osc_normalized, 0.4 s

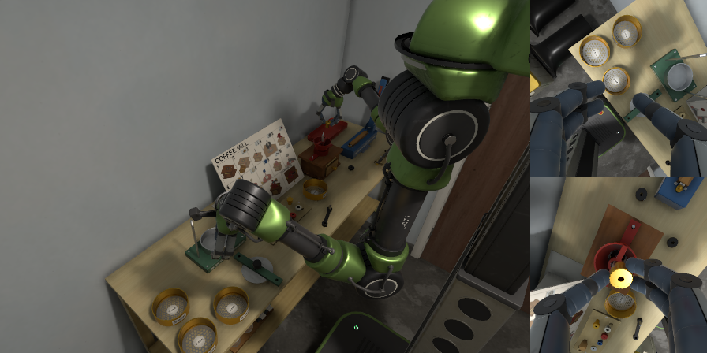R 613 -460 1052, 11 -5 -99, -85 -52 -7, 17, tips 0 -17 145, 12 16 146, -12 18 146. L 401 396 1157, 26 15 -95, 75 -65 10, 30, tips 0 24 146, 12 -23 147, -12 -23 147. Base. Camera -13 707 1765, 51 -59 -62, -76 -65 -1

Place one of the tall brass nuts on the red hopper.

[0.022, -0.222, -0.370, 0.035, 0.143, 0.003, 0.96, 0.000, 0.000, 0.000, 0.000, 0.000, 0.000, 0.000, 0.000, 0.000, 0.001, -0.006, 0.002, 0.000, 0.000, 0.000, 0.52, 0.000, 0.000, 0.000, 0.000, 0.000, 0.000, 0.000, 0.000, 0.000, 0.000, 0.000, 0.000]
